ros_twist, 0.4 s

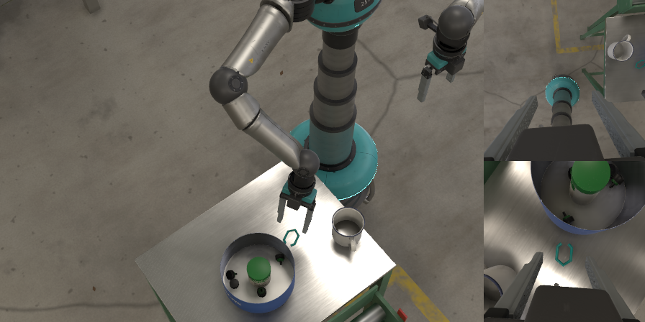R 350 -440 97, 13 -27 -95, -88 -47 1, 62. L 397 -54 439, 0 0 -100, 0 -100 0, 80. Camera 956 -901 1803, -43 24 -87, 58 81 -7

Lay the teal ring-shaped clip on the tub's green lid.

right_twist: {linear: {x: -0.007, y: -0.005, z: -0.089}, angular: {x: 0.08, y: 0.03, z: 0.00}}
right_gripper: {position: 0.062}
left_twist: {linear: {x: 0.000, y: 0.000, z: 0.000}, angular: {x: 0.00, y: 0.00, z: 0.00}}
left_gripper: {position: 0.080}
